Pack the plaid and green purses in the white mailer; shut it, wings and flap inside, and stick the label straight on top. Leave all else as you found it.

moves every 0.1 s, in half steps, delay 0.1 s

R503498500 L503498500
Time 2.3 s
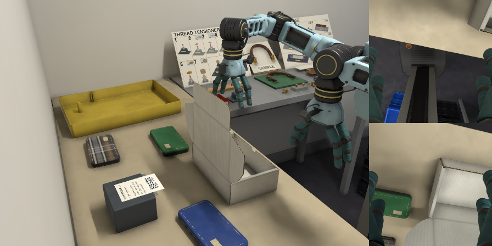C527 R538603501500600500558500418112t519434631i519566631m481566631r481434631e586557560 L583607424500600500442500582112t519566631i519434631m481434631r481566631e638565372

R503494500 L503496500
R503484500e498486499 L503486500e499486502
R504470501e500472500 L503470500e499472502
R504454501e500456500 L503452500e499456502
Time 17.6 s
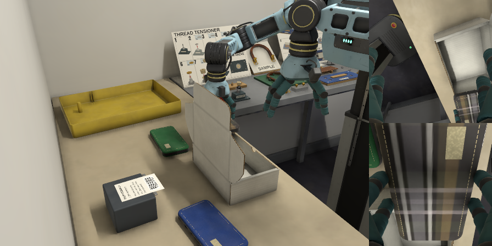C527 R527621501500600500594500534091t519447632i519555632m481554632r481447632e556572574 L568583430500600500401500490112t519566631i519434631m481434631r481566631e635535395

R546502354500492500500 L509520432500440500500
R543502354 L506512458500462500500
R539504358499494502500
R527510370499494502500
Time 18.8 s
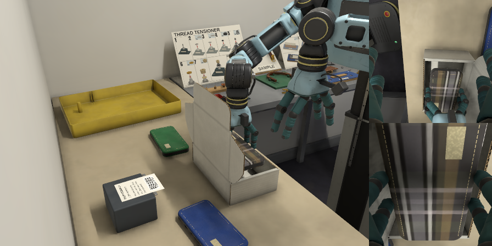C527 R536625459500600500592500540091t519447632i519555632m481554632r481447632e555578533 L569587419500600500410500457112t519566631i519434631m481434631r481566631e640537391

hold
R500498503 L504500501
R500498503
hold
L503498503
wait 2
R497532497
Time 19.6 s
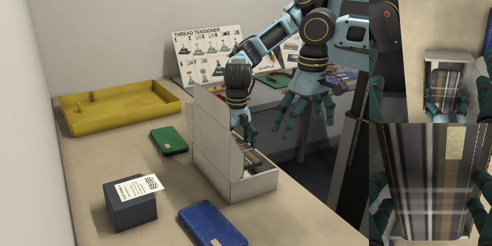C527 R536625459500600500592500540091t519447632i519555632m481554632r481447632e555578533 L569587419500600500410500457112t519566631i519434631m481434631r481566631e641537391

R493564496
R494592498
R497598500
R502586501
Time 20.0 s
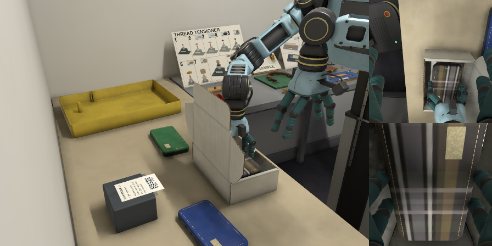C527 R535635458500600501592500540091t519447632i519555632m481554632r481447632e556579532 L569587419500600500410500457112t519566631i519434631m481434631r481566631e640537391

R503568503
R502542504
hold
hold
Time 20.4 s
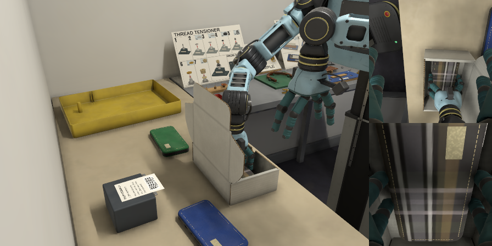C527 R535644458500600500592500540091t519447632i519555632m481554632r481447632e558582531 L569586419500600500410500457112t519566631i519434631m481434631r481566631e640537391

hold
R500516503500500500500
hold
hold
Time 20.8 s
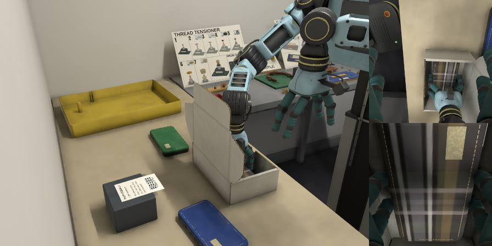C527 R535644458500600500592500540091t519447632i519555632m481554632r481447632e558582531 L569587419500600500410500457112t519566631i519434631m481434631r481566631e640537391

Rt500512501i500480501m500480501r500519501
Rt500501500i500501500m500501500r500501500
Rt500498500i500502500m500502500r500498500
Rt500496501i500503501m500503501r500496501
Ri500502501m500502501r500497501
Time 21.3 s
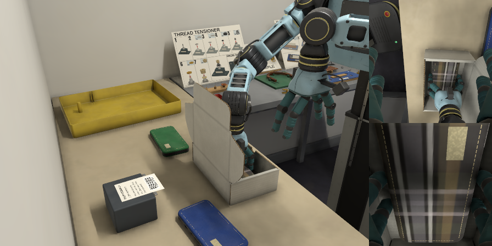C527 R535645458500600500592500540096t519445631i519557631m481557631r481445632e559582531 L569587419500600500410500457112t519566631i519434631m481434631r481566631e640537391

hold
Rt500499500r500501500
Rr500501499
R502474501t500498499m500500499r500499499
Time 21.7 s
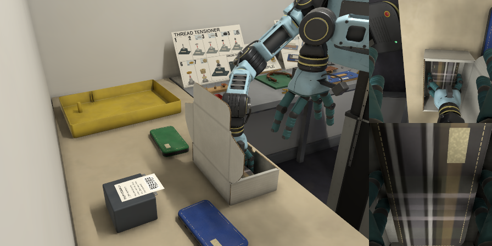C527 R535646459500600500592500540101t519442632i519560632m481559632r481442633e559583531 L569587419500600500410500457112t519566631i519434631m481434631r481566631e641537391

R503428500i500500499e490488502
R507388504
R521366509t500499499i500501499m500501499r500498499
R525384513t500499500
